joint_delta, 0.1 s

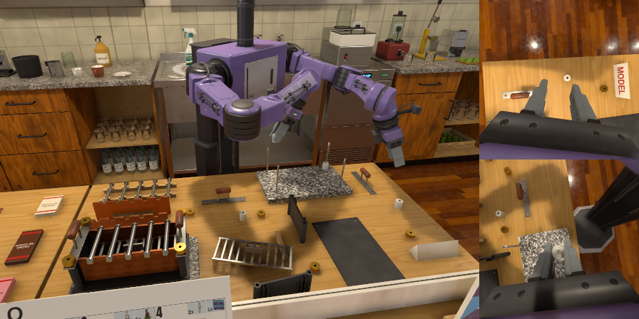R joints 84 28 94 126 47 146 173, 268 -95 172, -27 -34 -90, -77 64 -1, 21. L joints 81 5 103 63 -88 -121 -50, 635 32 165, 34 26 -90, 58 -81 -2, 42. Torso joints 748. Base. Camera 809 -922 636, -57 66 -49, 76 65 0

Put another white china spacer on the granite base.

R501500500500501500499479 L472478489407378702229500 B500500500
